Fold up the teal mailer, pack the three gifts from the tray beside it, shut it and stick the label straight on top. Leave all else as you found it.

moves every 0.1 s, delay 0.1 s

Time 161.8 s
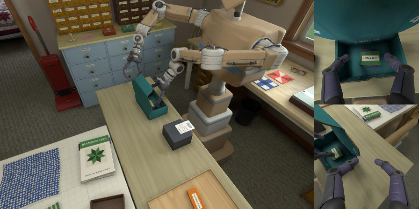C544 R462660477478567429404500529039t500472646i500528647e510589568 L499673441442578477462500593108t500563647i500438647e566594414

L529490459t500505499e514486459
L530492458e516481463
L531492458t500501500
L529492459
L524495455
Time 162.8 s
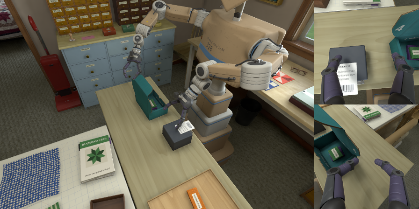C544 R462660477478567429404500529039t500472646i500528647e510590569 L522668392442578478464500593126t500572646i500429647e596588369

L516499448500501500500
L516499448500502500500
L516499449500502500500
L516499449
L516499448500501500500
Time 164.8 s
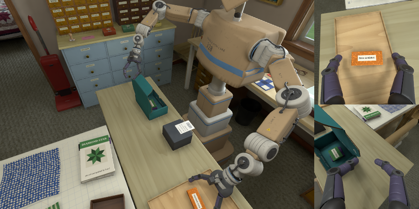C544 R463660477478567429404499529039t500472646i500528647e510590569 L542682306441579483471499596126t500572646i500429647e621603357

L501499502
L500508502
L499517501
L500517501
L501511502
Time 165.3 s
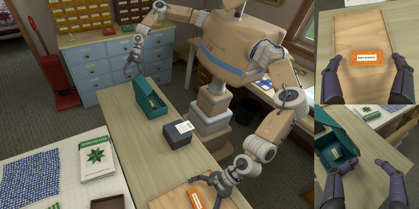C544 R463660477478567429404500529039t500472646i500528647e510590569 L542687306441579483471499596126t500572646i500429647e618607358

L501506503
L501505502
L501503502
L501500502
hold
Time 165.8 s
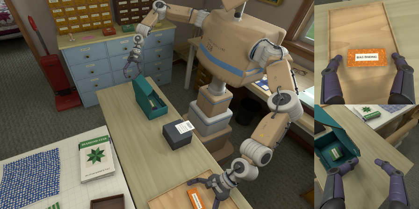C544 R463660477478567429404499529039t500472646i500528647e510590569 L542691306441579483471500596126t500572646i500429647e617609358

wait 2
Lt500494500i500506500
Lt500487500i500512500
Li500512500
Lt500491500i500513500
Lt500494500i500513500
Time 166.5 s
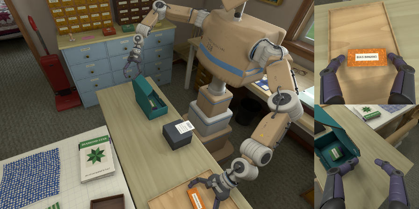C544 R463660477478567429404499529039t500472646i500528647e510590569 L542691306441579482471500596104t500560646i500439646e617609358

Lt500495500i500506500
Lt500495500i500507501
Lt500504501
Lt500500502i500514502
Lt500494502i500520501
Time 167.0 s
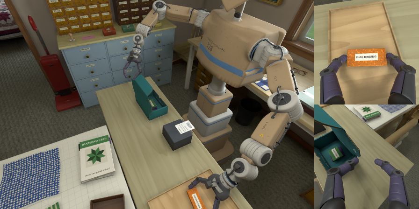C544 R463660477478567429404500529039t500472646i500528647e510590569 L542691306441579482471500596099t500559647i500444646e617609358

Lt500491501i500520500
Lt500488500i500520499
Lt500487500i500520499
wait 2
Li500521500
hold
L501498503
L501491503
L500481503
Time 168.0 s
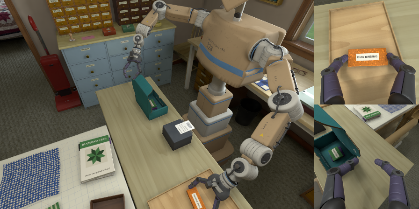C544 R463660477478567429404500529039t500472646i500528647e510590569 L542690306442579482471500596095t500558646i500447646e618608358

L499464504
L498452509
L495452521500499500500
L492460533
L489474544500499501500
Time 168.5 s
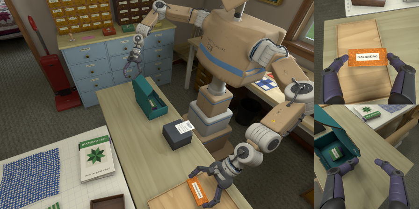C544 R463660477478567429404500529039t500472646i500528647e510590569 L539670314441579482470500595095t500558646i500447646e626595356

L487488551
L487496555500499500500
L487498555
L487498556500499500500e486495502
L488498554e480492504
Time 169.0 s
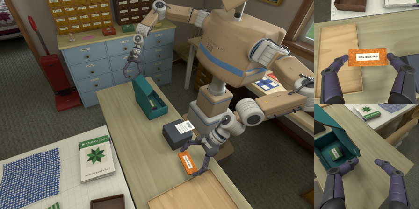C544 R463660477478567429404500529039t500472646i500528647e510589569 L533667342441578480468500595095t500558646i500447646e627592356

L487498555
L488499554500499500500
L487498554
L488499554
L488499555500499500500
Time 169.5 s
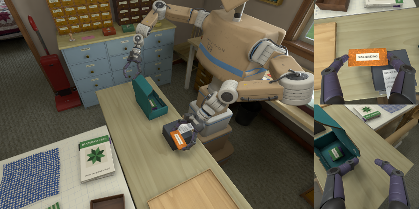C544 R463660477478567429404499529039t500472646i500528647e510590569 L526667370441578479466500594095t500559646i500447646e612588361

L488498553
L487498553500499501500e454491527
L487498553
L488499554500499500500
L487500553500498500500
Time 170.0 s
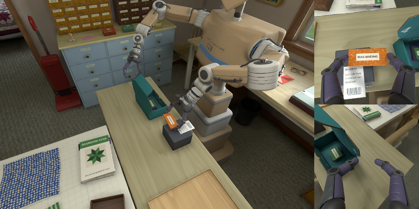C544 R462660477478567429404500529039t500472646i500528647e510590569 L520667399441578478465500594095t500559646i500447646e588584376

L484500553
L481502550
L477503549500499500500
L474505548
L473505546
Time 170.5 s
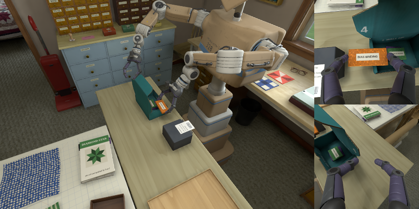C544 R462660477478567429404500529039t500472646i500528647e510590569 L508669426442578476463500593095t500559646i500447646e570587402

L473506545500500501500
L472506545
L474505542500500501500
L484502526
L495500509
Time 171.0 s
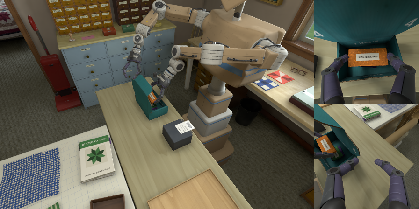C544 R462660477478567429404500529039t500472646i500528647e510590569 L495673447442577475462501592095t500559646i500447646e564594426

hold
hold
L501498499
hold
L501504499
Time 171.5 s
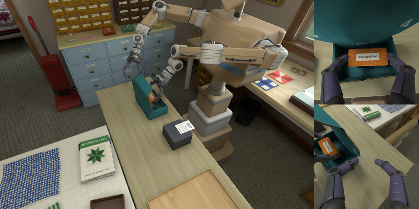C544 R462660477478567429404500529039t500472646i500528647e510590569 L495673447441577476462500593095t500559646i500447646e564594426

L501515496
L501521495501500500500
L500520496501500498500
L500516497501500498500
L501513499501500499500e500515499
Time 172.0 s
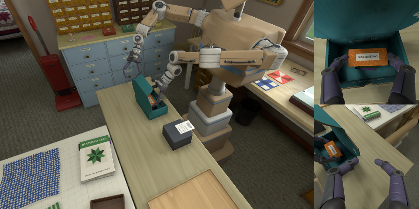C544 R462660477478567429404500529039t500472646i500528647e510590569 L494682446443579476462500593095t500559646i500447646e564600426

L502509499
hold
hold
L502498500
hold
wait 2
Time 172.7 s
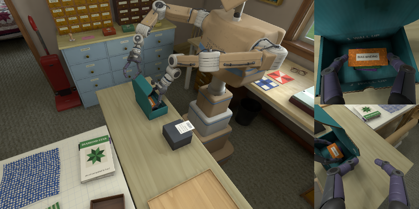C544 R462660477478567429404500529039t500472646i500528647e510590569 L494685446443579477462500593095t500559646i500447646e564603425

L503499498
L503499497
hold
L502498499
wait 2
L502497499t500494501i500510501
L502494499t500499500i500500501
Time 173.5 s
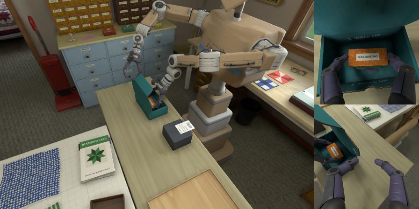C544 R462660477478567429404500529039t500472646i500528647e510590569 L494685445443579477462500593095t500559646i500447646e564603424

L504485500t500502500i500498500
L505475501t500504500i500496500
L506470502t500509500i500490500
L506472502i500490500
L504481501t500502500i500493500
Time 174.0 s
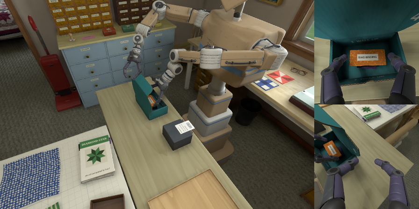C544 R462660477478567429404500529039t500472646i500528647e510590569 L496675446443579477462500593109t500566646i500440647e564595423

Lt500498500
hold
hold
R496499503500497500500e499500494 L512494480499506503500t500493500i500505500
R491499506500495500500e499499492 L523490461498511506500t500488500i500511500
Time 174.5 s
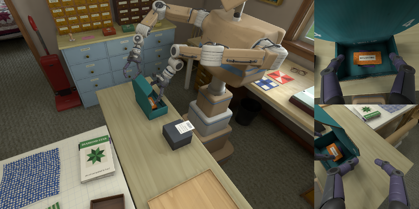C544 R462660477479567429404500529039t500472646i500528647e510589568 L496672446442579477463500593113t500565646i500436647e565593418

R494498503e499500493 L528488451499514507500i500511500
Re499501495 L528489451499514506500t500493500i500511500
L528489453499514506500t500496500i500511500
L525489455499514506500t500496500i500511500
L513488453499519505500t500495500i500511500
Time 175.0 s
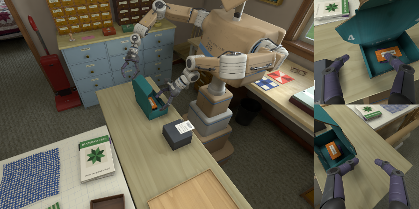C544 R460660479481567428403500525039t500472646i500528647e510589567 L509666421430570491487499599084t500552646i500452647e583588380

L497488452500525503500t500493500i500512500
L482486452501529502500t500492500i500512500
L474486457501530502500t500492500i500512500
L482489474500520502500t500492500i500505500
L494494491500508501500t500489500i500505500
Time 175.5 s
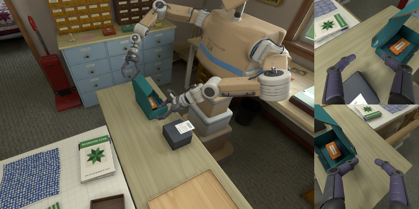C544 R460660478481567428403500525039t500472646i500528647e510589567 L503660398430567524532500595057t500541646i500468647e602590365

Lt500488500i500504500
Lt500498499i500506499
Lt500496498i500512497
Lt500497499i500503499
R501499501 L501500501t500492499i500506498
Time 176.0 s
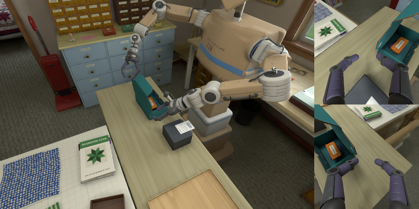C544 R460660479481567428403500525039t500472646i500528647e510589567 L502660397431567527535500594038t500531645i500477645e602591365

R500499501 L500500502t500501501i500496501
Lt500500501i500495501
L501498501
hold
hold
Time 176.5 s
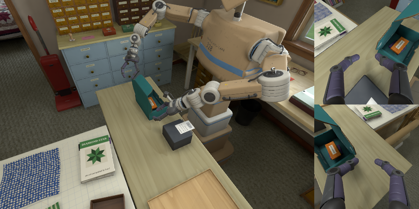C544 R459660479481567428403500525039t500472646i500528647e510589567 L502660398431567526535500594039t500529646i500474646e601591365

R509499488 L494499513
R516499476500501500500 L487499526
R518499472500502500500 L484499530
R516499474500502500500 L485499527500499500500
R516498473499503500500 L485498527500498500500
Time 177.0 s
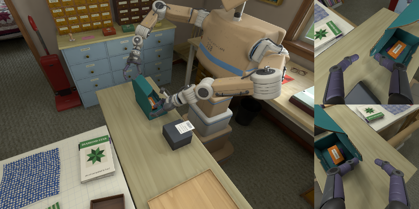C544 R465660469480567429404500527039t500472646i500528647e509588561 L496660407431567526535499594039t500528646i500473646e593591371

R514498476500506500500 L487498525500495500500
R511499484500518500500 L493499519500483500500
R509499493500530500500 L500499511500470500500
R509498499498535499500 L505498507502464501500
R509498501495537497500 L507498507504462502500
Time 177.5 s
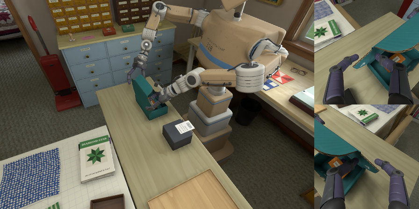C544 R469660461459567438417501555039t500472646i500528647e510587552 L492660416426567505506499600039t500528646i500473646e582590381

R510499502492536495500 L507499507508463504500
R510499502489535493500e505505468 L506498507512464505500
R510499501486533490500i500499500e505507471 L506499507516466507500
R509500500484530490500 L506499507517469508500
R506500500489519493500 L505500504511481505500
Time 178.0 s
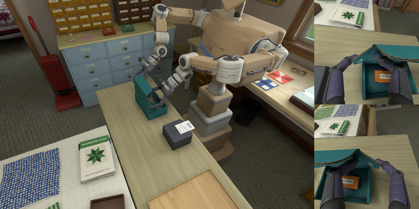C544 R473660461436565458465524591039t500472646i500528647e511590539 L495660419428564473448476582040t500528646i500472646e571595396

L503500501505492502500i500501500
R501499500499502500500t500499500
Ri500499500 L502499500500499500500
R501499501500501500500 L502499500
hold
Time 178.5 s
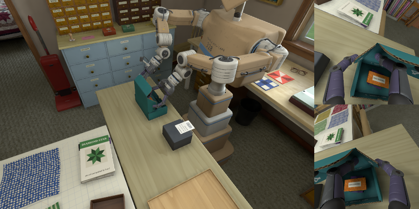C544 R474660461434564461476531592039t500472646i500528647e512590537 L496660420430564470439468573039t500528646i500472646e571596398

R501499500 Li500501500
Li500501501
hold
R502499500t500504501 L501499501t500495500i500500501
R502499499 L501499502i500500499
R503499498t500505500 L501499503t500495500
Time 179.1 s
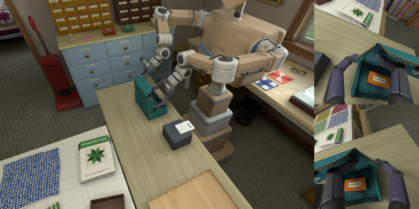C544 R474661461434564462477531592038t500473646i500528647e512591537 L496660420430564469439469573038t500526646i500472648e570596398

R504498497t500506500 L501498504t500495500
R504498497t500506500i500499500 L500498505t500495500
R504498497t500505500 L500498505t500495500i500501500
R504498497t500506500i500498500 L501498504t500495500i500501500
R504498497t500506500 L501498504t500495500i500501500
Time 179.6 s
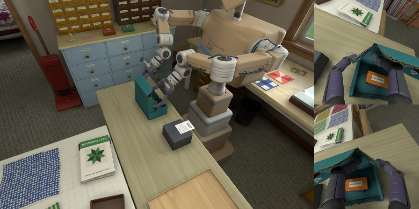C544 R475661460434564462477531592033t500482646i500531647e512591535 L495660421430564469439469573034t500518646i500468647e570596400

Rt500505500i500498499 Lt500495500
Rt500506500 L501498502t500495500i500501499
Rt500506500 Lt500495500
Rt500505500i500499500 Lt500495500i500501499
Rt500506500i500499500 Lt500495500i500501500
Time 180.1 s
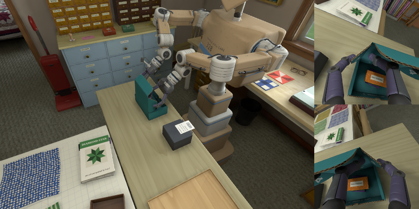C544 R475660460434564462477531592025t500491646i500532647e512591535 L495660422430564469439469573029t500511646i500465647e569596401

Rt500505497i500490498 Lt500495500i500501500
Rt500509495i500480495 Lt500498499i500505499
R502498500t500512492i500472491 Lt500494496i500515497
Ri500478493 Lt500489493i500524494
Rt500510495i500481494 Lt500488493i500525493
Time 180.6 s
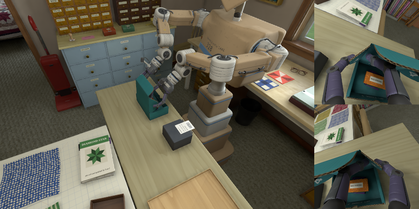C544 R476660460434564462477531592005t500500642i500521644e512591535 L495660422430564469439469573018t500504644i500469646e570596400

Ri500484495 Lt500490495i500521494
Rt500509496 Lt500491496
Rt500510496i500483495 Lt500491497
Ri500483494 Lt500490496
Rt500511495i500482494 Lt500490496i500517495
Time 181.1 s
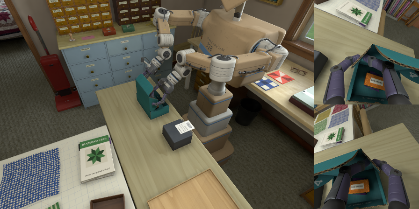C544 R476660459434564462477531592002t500501643i500520645e512591535 L495660422430564469439469573003t500498642i500478644e570596400

Ri500481493 Lt500490495
Rt500511494 Lt500489495i500518494
Li500519494
L502498500
hold
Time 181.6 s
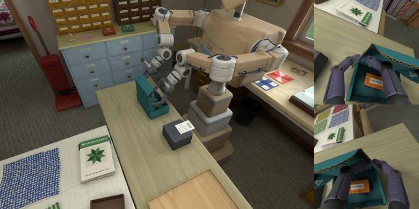C544 R476660459434564462477531592002t500502643i500520645e512591535 L495660422430564470439469573002t500497643i500478645e570596400

Lt500488493i500520493
L502498500
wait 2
R504499500500498501500 L503499503500501501500
R509500498499496502500 L506499508499504502500
R513502498498493503500 L509501511498506503500e502500498
R515503501498491503500 L511502512498508504500
R512503502498492502500t500510495 L509501510499507503500i500521493
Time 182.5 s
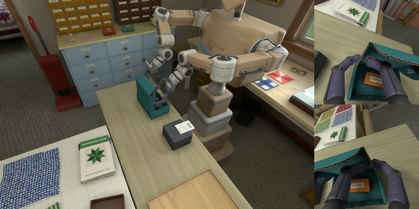C544 R479661459434561456469531590000t500504642i500520645e511591538 L497661425426561473445469578000t500494642i500478645e570596399

Ri500481494 Lt500491495
hold
hold
hold
R503501500499499500500i500481493 L502499503501501501500
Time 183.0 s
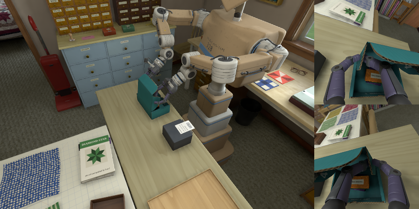C544 R481661459436560452464532588000t500504643i500519645e511591540 L499661426424560475449469580000t500494643i500478645e571596398

R509504502498493502500 L507502506500506503500
R515508505497487504500 L513506510498511505500
R517511507497485505500 L517509512497513505500
R516513508497484505500e494515531 L517511512498513506500
R515516507496484504500 L516514511498514506500
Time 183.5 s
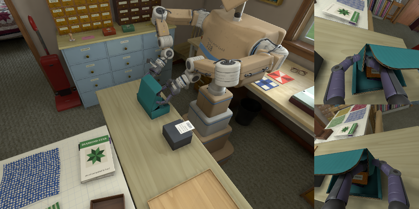C544 R486664462441554440447531579000t500504643i500519644e509595552 L504664429417554485464469588000t500494643i500479645e574598391

R513516507496484504500 L515515510498514506500
R510516506496485505500 L513515507498513505500
R509515505496485505500t500511493i500482494e502533526 L511515506498513504500e497489507
R507510503497489504500 L507509503499509504500t500489493i500520493e500506499
R505505501498494501500 L504503502500505502500e501507496
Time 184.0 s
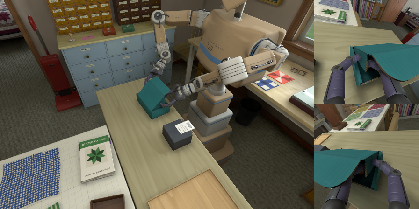C544 R491672465454545424427529562000t500503644i500519645e509606564 L510672432411546501486471595000t500495644i500478645e576594389

Le500501500
hold
Ri500483495
Rt500506497i500492498
Rt500499500i500500501
Rt500497500i500502500
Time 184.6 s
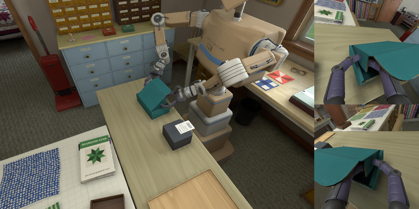C544 R491672465455544422425529560000t500503644i500520645e509607565 L510672432410544502488472595000t500495644i500478645e575595389

Rt500495500i500504500
R502500498500499500500t500479501i500512501
R502499499t500466502i500527501
Ri500530500
Rt500479500i500520499 Lt500487492i500519494
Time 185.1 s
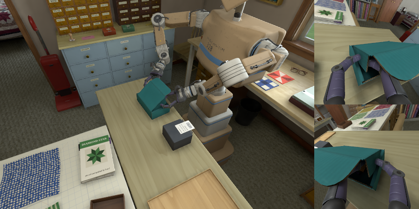C544 R492673465456544422425529559044t500477646i500538647e509607564 L510672432410544503489471595000t500496644i500479645e575594389

Rt500488500i500501500 L502500501501501500500
Rt500491500i500490501
Ri500486501 L501501502
Ri500489500
Rt500500499
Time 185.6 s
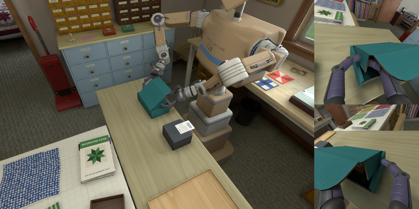C544 R492673465456544422424529559065t500459646i500541647e509607564 L510672432410544503489471595000t500495644i500479645e575594390

Rt500501500i500497500
Rt500502500
Rt500503500
Rt500503500
Rt500503500
R501499503501499499500
R501500507502498497500t500502500
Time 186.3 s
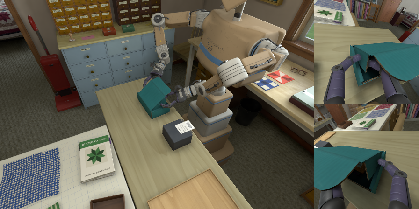C544 R492673465457545422424529558057t500463646i500536647e509607565 L510672433410544503489471595000t500496644i500479645e575594390

R505500513503495495500
R513499517505492493500e503492523 Lt500486491i500518495
R510499522504491491500e506498532
R498500526500491490500e508500534
R489500528498491489500t500499500e509498532
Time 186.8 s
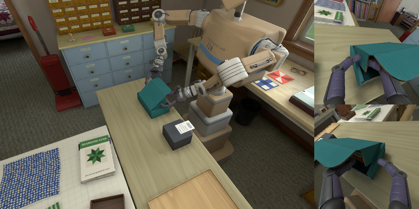C544 R494674475473553419422537550055t500464646i500536647e512604578 L510672433410544503489471595000t500496644i500479645e575594390

R485500529498491489500e508495525 L501500501
R477493517500489491500
R465482499504484492500
R462478480506482493500
R466483467506482494500
